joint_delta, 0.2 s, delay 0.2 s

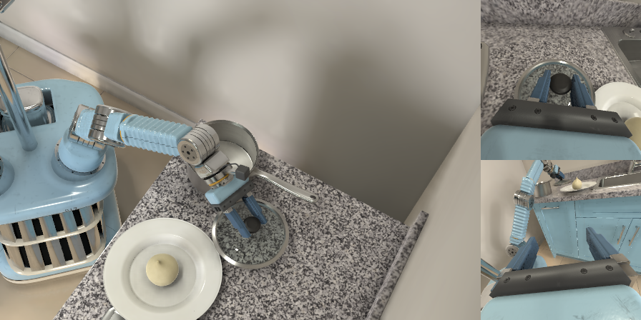R joints 6 -26 -15 111 55 90 88, 310 -232 957, 34 93 -17, 94 -34 -1, 94. L joints -23 35 -93 40 47 62 163, 625 520 1003, 74 39 -54, 46 -89 0, 40. Torso joints 233. Camera 1215 239 2408, -47 18 -86, 26 96 6

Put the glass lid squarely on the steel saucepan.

R500500501498500500502500 L555416544355530654452490 T499
